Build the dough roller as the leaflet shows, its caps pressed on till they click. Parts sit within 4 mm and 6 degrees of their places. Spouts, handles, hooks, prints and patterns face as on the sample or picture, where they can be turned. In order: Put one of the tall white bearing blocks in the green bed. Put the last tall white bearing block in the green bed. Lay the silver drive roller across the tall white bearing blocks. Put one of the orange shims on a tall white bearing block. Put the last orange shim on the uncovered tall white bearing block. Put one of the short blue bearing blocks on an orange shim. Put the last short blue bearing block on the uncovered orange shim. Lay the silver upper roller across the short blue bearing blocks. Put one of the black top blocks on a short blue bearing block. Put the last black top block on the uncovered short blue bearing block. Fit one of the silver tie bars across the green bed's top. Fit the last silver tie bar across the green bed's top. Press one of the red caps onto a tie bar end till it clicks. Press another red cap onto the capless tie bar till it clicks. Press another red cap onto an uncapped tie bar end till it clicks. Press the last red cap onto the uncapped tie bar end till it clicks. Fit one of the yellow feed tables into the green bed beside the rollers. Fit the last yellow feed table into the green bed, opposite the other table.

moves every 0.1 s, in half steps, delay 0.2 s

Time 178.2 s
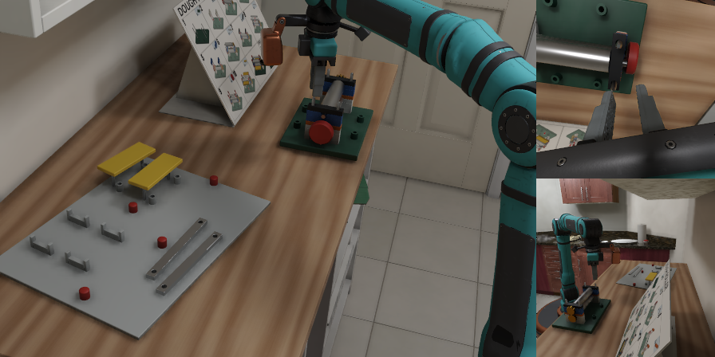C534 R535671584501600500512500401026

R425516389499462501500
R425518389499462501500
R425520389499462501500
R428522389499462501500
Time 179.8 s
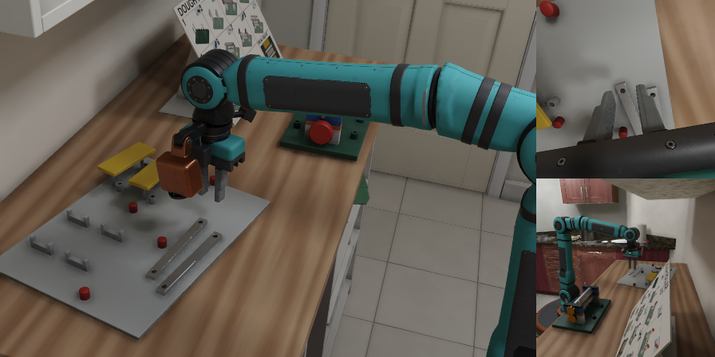C534 R482691508500600501587500451026

R477534466
R492520485
hold
hold
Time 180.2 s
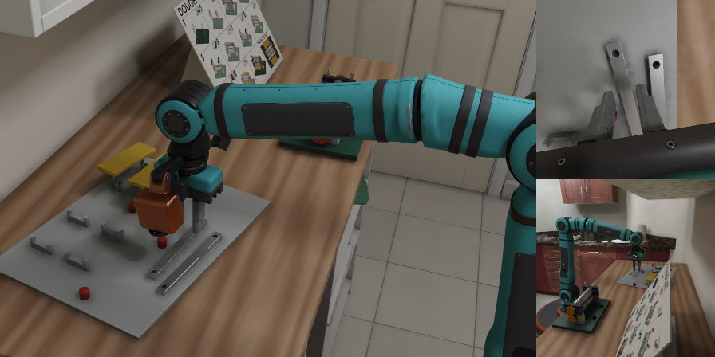C534 R475699498500600500590500457026

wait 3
R501498501
R503498503
hold
hold
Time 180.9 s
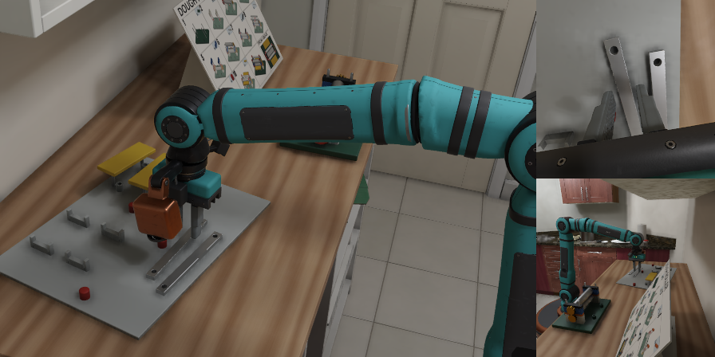C534 R475700498500600500590500457026

hold
R501504501
R501510501
R501516501
R500516500
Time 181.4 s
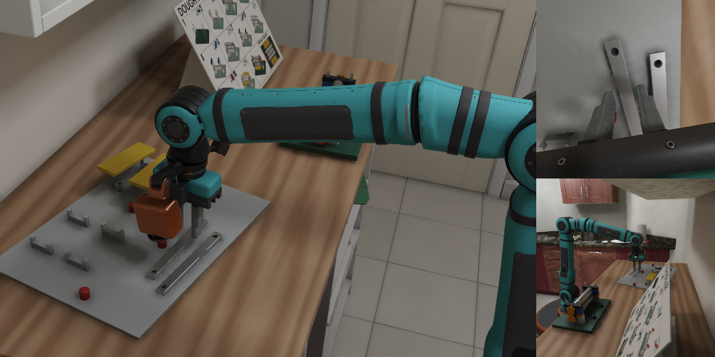C534 R475701498500600500590500457026

R501512499
R501510499
R503506500
R503504500500500500474
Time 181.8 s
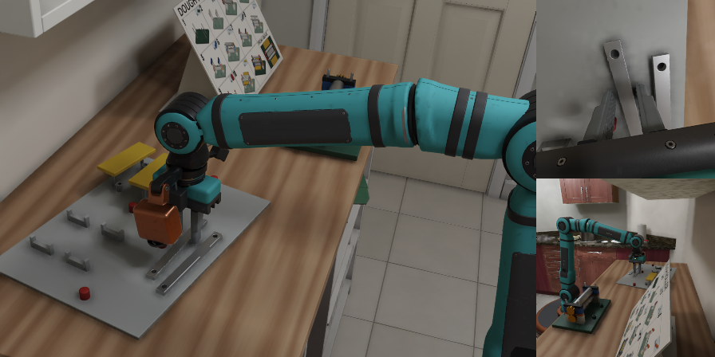C534 R475703498500600500590500457026

hold
R503498500
hold
hold
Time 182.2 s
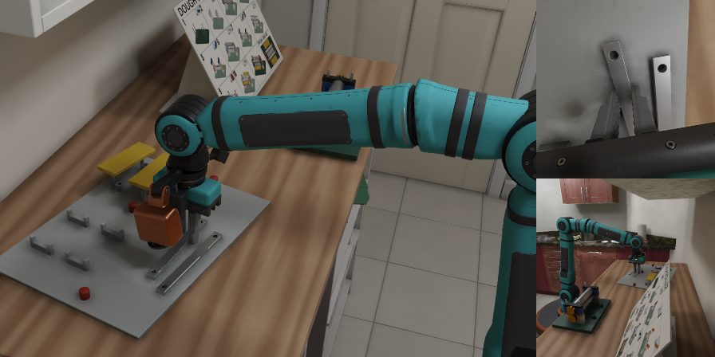C534 R475704498500600500590500457015

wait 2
R501486501
R505474507
R517456526500498500500
R531442550
R546434577500498500500
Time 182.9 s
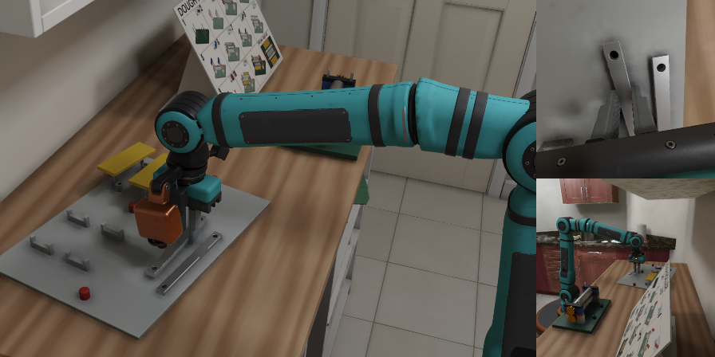C534 R476701499500600500590500457015

R557434595500498500500
R564442607500496500500
R566446614
R569452617501494499500
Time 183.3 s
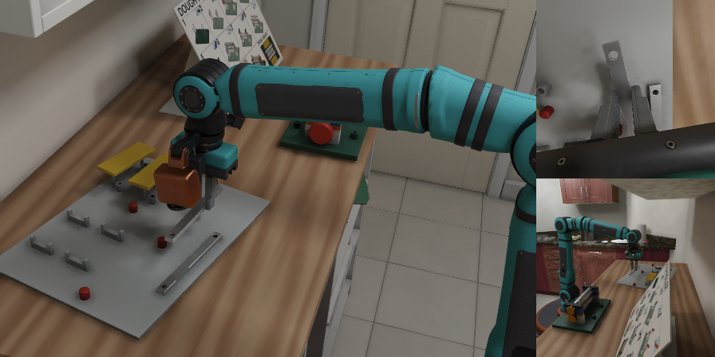C534 R484690514500600499591500458015

R569454617
R571460618501494499500
R571462618503496500500
R569464620503496500500
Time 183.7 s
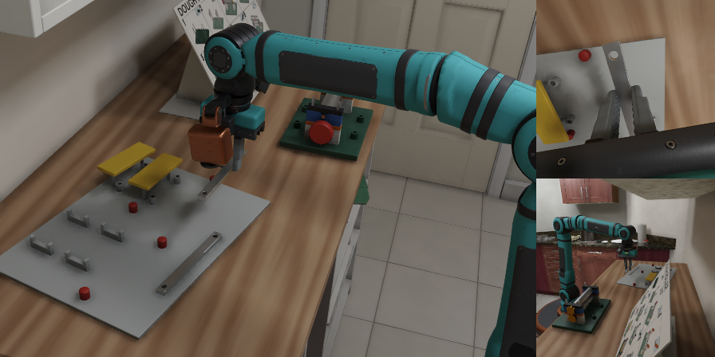C534 R496682534500600499592500461015

R569466620503496500500
R569466620501496499500
R571470618501494499500
R571472618
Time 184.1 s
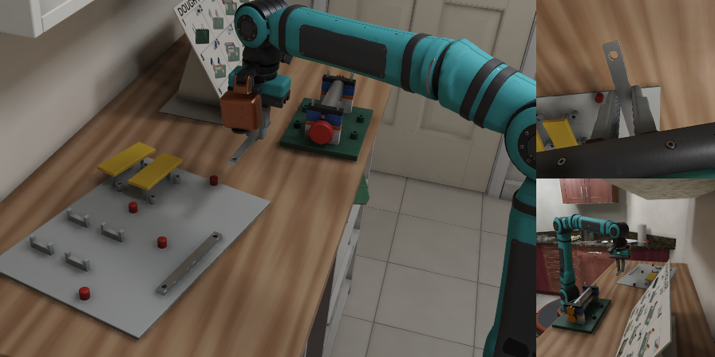C534 R508677555499600500593501464015

R569474620501494499500
R571474621
R571478621501496499500
R571480621501496499500
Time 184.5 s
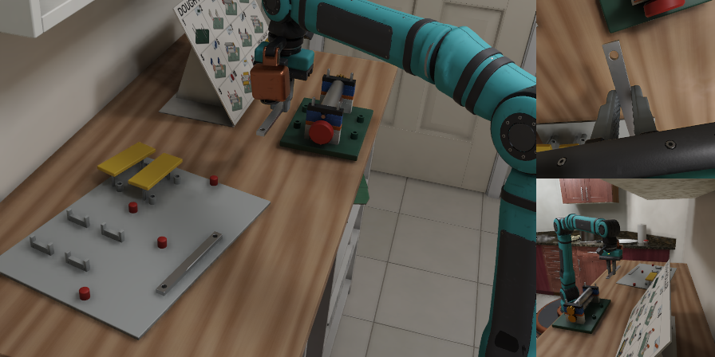C534 R520672575500600500594500467015

R569482620500494500500
R569486620
R571492618501496499500
R568502613
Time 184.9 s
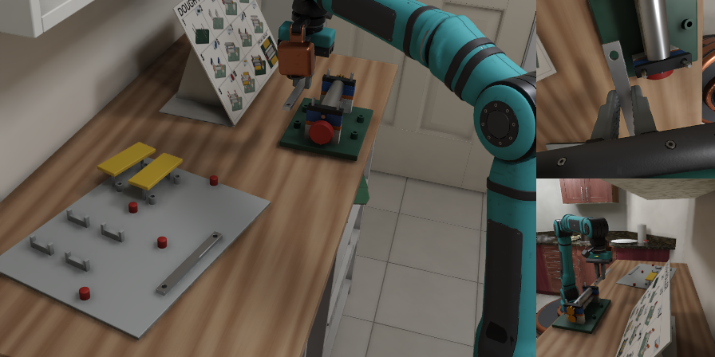C534 R532669597499600499595500470015

R560510601503498500500
R542518573
R526520543
R512514516
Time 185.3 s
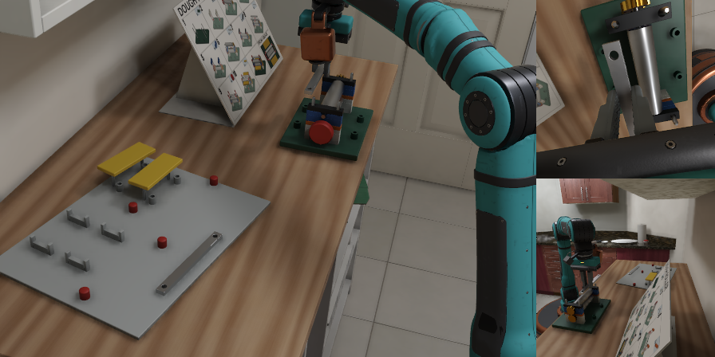C534 R542670613500600499596500471015

R504508504
hold
hold
hold
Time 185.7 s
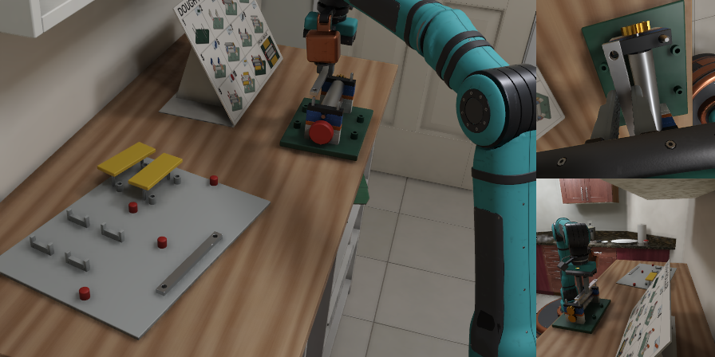C534 R544673617499600500596501471015

hold
hold
hold
R500496494
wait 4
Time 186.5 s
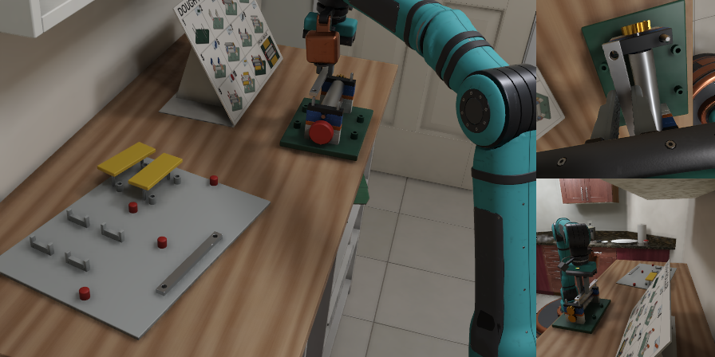C534 R544673617499600500596500471015

R503502497
R503506497500498500500
R503514497
R500516497
R500522497
R500522497
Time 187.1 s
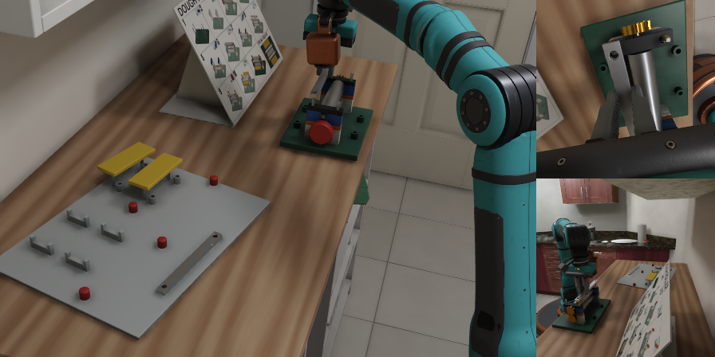C534 R544675617500600500596500471015

R500518497
R500512497500500500510
R500506497500500500506
hold
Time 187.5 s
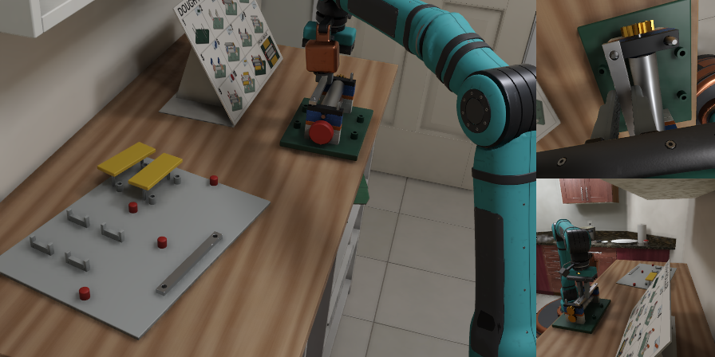C534 R544679617500600500596500472015

hold
hold
hold
R500484494
R498470487
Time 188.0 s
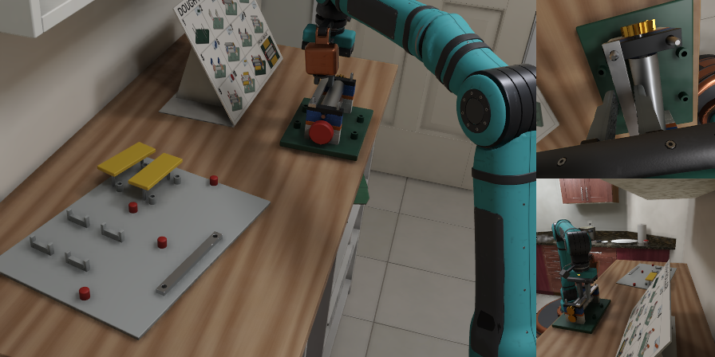C534 R544680617500600500596500472021

R487454467500502500500
R475448442
R459454411500504500500
R453468392500504500505
